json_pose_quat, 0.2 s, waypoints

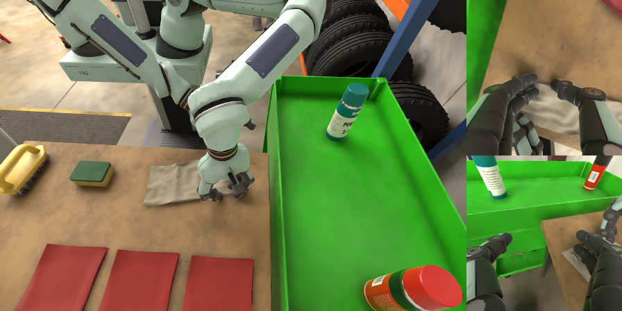R 429 414 829, 26 79 -56, 95 -31 1, 121, tips 0 -72 177, 15 70 178, -15 71 178. L 600 385 822, 0 0 -100, 53 -85 0, 21, tips 0 22 177, 15 -22 178, -15 -21 177. Camera 872 433 1345, -60 -6 -80, -8 100 -2
{"right": {"position": [0.429, 0.414, 0.829], "rotation": [0.271, -0.713, -0.521, -0.383], "gripper": 0.121, "thumb": [0.000, -0.072, 0.177], "index": [0.015, 0.070, 0.178], "middle": [-0.015, 0.071, 0.178]}, "left": {"position": [0.600, 0.385, 0.822], "rotation": [0.001, -0.961, -0.276, -0.001], "gripper": 0.021, "thumb": [0.000, 0.022, 0.177], "index": [0.015, -0.022, 0.178], "middle": [-0.015, -0.021, 0.177]}}

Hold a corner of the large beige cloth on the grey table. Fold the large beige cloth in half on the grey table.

{"right": {"position": [0.429, 0.414, 0.828], "rotation": [0.274, -0.714, -0.520, -0.380], "thumb": [0.000, -0.072, 0.176]}, "left": {"position": [0.601, 0.385, 0.821], "gripper": 0.022, "thumb": [0.000, 0.023, 0.177], "index": [0.015, -0.021, 0.178], "middle": [-0.015, -0.022, 0.178]}}
